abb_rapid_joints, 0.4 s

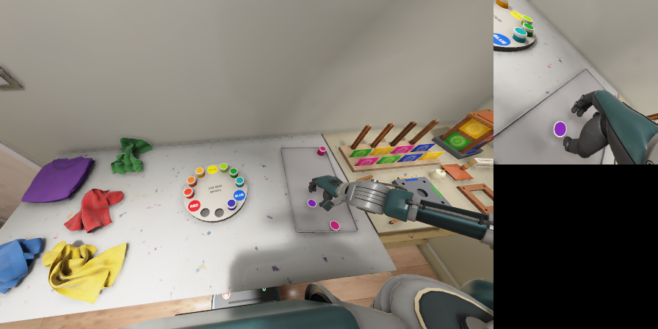R joints 65 93 -102 128 30 -33 57, 383 -312 76, 1 0 -100, 99 17 1, 47, tips 15 16 124, 24 78 126, 7 78 126, -10 40 66, -22 39 60. Torso joints 740. Base. Camera 126 -13 654, 61 -6 -79, -11 -99 0
MoveAbsJ [65.2,93.0,-102.2,127.6,30.3,-32.9,56.9], vmax, fine, tool0;
g_MoveTo 47.2;
Set_thumb [15.1,16.2,124.1];
Set_index [23.7,78.3,125.7];
Set_middle [6.8,78.5,125.6];
Set_ring [-9.8,39.8,66.0];
Set_little [-21.6,38.8,59.6];
Set_torso [740.0];
Set_base [0.0,0.0,0.0];

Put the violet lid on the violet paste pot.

MoveAbsJ [60.8,87.6,-105.5,122.2,16.8,-30.0,68.9], vmax, fine, tool0;
Set_thumb [15.3,17.0,124.1];
Set_index [23.7,78.1,125.7];
Set_middle [6.7,78.7,125.5];
Set_ring [-9.9,39.9,65.8];
Set_little [-21.1,39.3,59.2];
Set_base [0.0,0.1,0.0];
